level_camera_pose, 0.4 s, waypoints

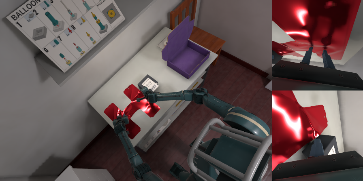R -188 1200 572, -44 69 58, -39 -73 56, 0. L -361 1231 389, -18 74 64, -97 0 -26, 34. Base. Camera 1247, -18 88 43, 98 20 0
R453800393456569558461427556000 L410808347482574564403500474034 B500500500

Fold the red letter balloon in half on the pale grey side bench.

R456801397459569560461427556000 L408811345483577562404500473036
